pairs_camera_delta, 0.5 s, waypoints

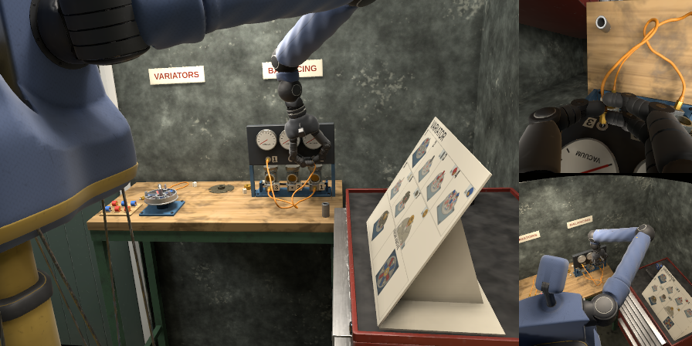R 181 -34 1548, 32 87 38, -94 24 24, 0, tips 0 -13 160, 15 5 161, -15 10 161. Base. Camera 579, -7 -95 -30

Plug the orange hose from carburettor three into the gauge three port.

position x=+1 y=-2 z=+3 rotation rx=+0.1 ry=+0.0 rz=+0.0 thumb thumb_x=+0 thumb_y=+18 thumb_z=-13 index index_x=+0 index_y=-15 index_z=-10 middle middle_x=+0 middle_y=-16 middle_z=-10 | base forward=+0 left=+0 turn_left=+0.0
